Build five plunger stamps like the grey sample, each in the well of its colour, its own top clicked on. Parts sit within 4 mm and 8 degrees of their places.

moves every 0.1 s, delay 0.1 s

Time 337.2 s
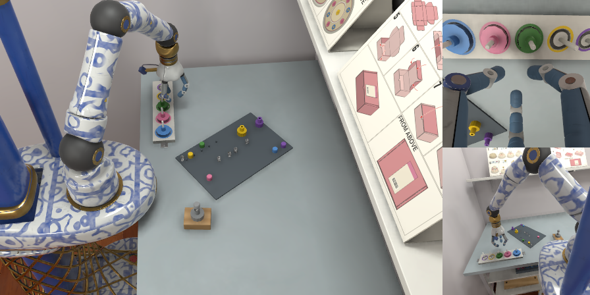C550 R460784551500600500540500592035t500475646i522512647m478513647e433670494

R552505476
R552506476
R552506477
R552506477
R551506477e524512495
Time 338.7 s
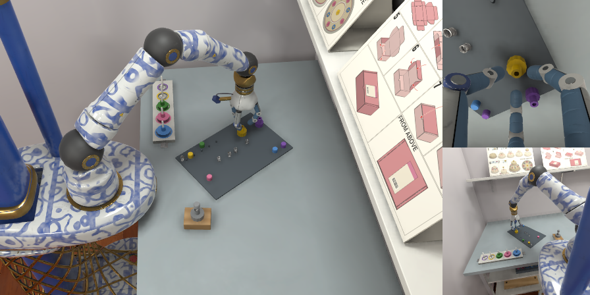C550 R518792526500600500540500592035t500475646i522512647m478513647e464684486

R499503500t500504501i495498500m505497500
R499510500
R499514501t500504500i495498500
R500513501t500506500i495497500m505497500
R500508500t500506500i495497500m505497500
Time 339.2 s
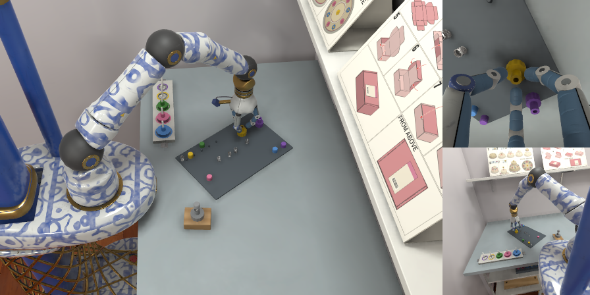C550 R518796526500600500540500592026t500478647i518510647m482510647e465686487

R500504499i495497500
Rt500506500i495497500m505497500
Rt500506500i495497500m505497500
Rt500506500i495497500m505497500
Rt500504498i495497497m505497497
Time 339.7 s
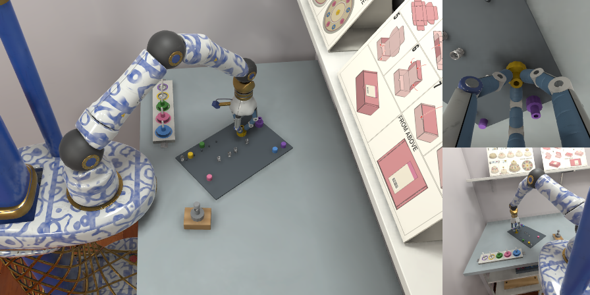C550 R518798526500600500540500592012t500486648i512507648m488507648e465687487

Rt500507495i489493493m510494493
Rt500510493i486491490m514492490
Ri486492491
R499498501m513494493
R496494503
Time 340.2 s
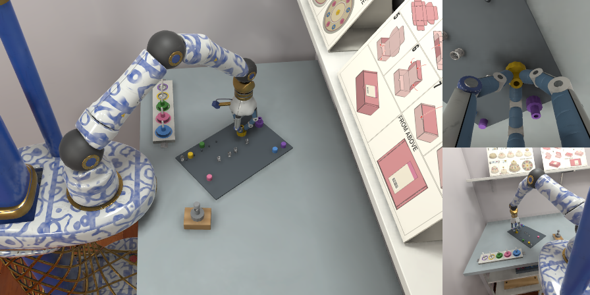C550 R518798526500600500540500592010t500487646i511506647m489505646e465687487

R489490507
R480487513
R470486519
R462487524
R458488526
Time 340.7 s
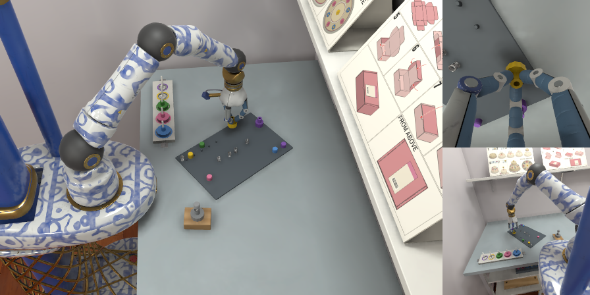C550 R508792532500600500540500592010t500487646i511507647m489506646e460682489

R457488527
R457487527
R456488528
R456488527m513495493
R457488527
